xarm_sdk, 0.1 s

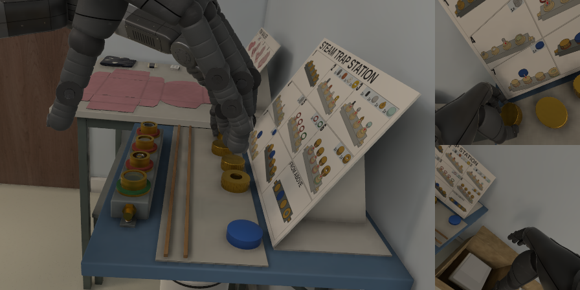R 473 -339 283, 0 0 -100, 100 0 0, 96, tips 15 -12 123, 21 106 124, 4 106 125, -13 107 122, -28 104 102. L 651 277 23, 0 0 -100, -98 -17 0, 26, tips 15 -18 125, 15 -75 126, 6 -44 73, -10 -40 65, -21 -39 59. Base. Camera 478 -603 386, 15 90 -41, 99 -12 11
right.set_servo_cartesian([472.7, -339.2, 282.5, -179.9, 0.0, 90.0])
right.set_gripper_position(850)
right.move_thumb(15.0, -12.0, 123.1)
right.move_index(21.1, 105.7, 124.2)
right.move_middle(4.0, 106.3, 125.3)
right.move_ring(-12.5, 106.7, 121.6)
right.move_little(-28.1, 104.4, 102.2)
left.set_servo_cartesian([650.7, 277.0, 23.5, 179.9, -0.1, -80.0])
left.set_gripper_position(234)
left.move_thumb(15.0, -17.8, 124.7)
left.move_index(15.1, -74.8, 125.5)
left.move_middle(6.4, -43.6, 72.9)
left.move_ring(-9.9, -40.3, 64.7)
left.move_little(-21.3, -39.2, 58.5)
base.move(0.0, 0.0, 0.0)

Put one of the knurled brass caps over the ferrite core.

right.set_servo_cartesian([472.9, -339.1, 282.5, -179.9, 0.0, 90.0])
left.set_servo_cartesian([648.8, 276.0, 28.2, 179.8, -0.1, -80.5])
left.set_gripper_position(95)
left.move_thumb(16.0, -35.8, 120.7)
left.move_index(17.0, -56.4, 121.5)
left.move_middle(6.4, -43.6, 69.9)
left.move_ring(-9.9, -40.3, 61.7)
left.move_little(-20.5, -39.9, 56.2)
base.move(0.1, 0.0, 0.0)
